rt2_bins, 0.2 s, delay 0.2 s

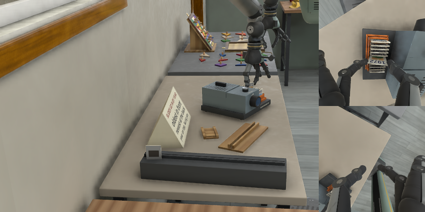R 350 -412 192, 0 0 -100, -72 -70 0, 27, tips 0 -23 145, 23 99 132, 0 21 147, -23 103 129. L 340 -51 104, 1 9 -100, 28 96 9, 44, tips 0 45 145, 23 -103 128, 0 -16 146, -23 -103 128. Base. Camera -138 1845 702, 42 -84 -34, -90 -43 -6

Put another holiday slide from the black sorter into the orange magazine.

0 128 129 128 128 128 128 200 128 128 128 128 128 128 128 128 128 128 128 128 129 132 121 115 130 128 197 128 128 128 128 128 128 128 128 128 128 128 128 128 128 128
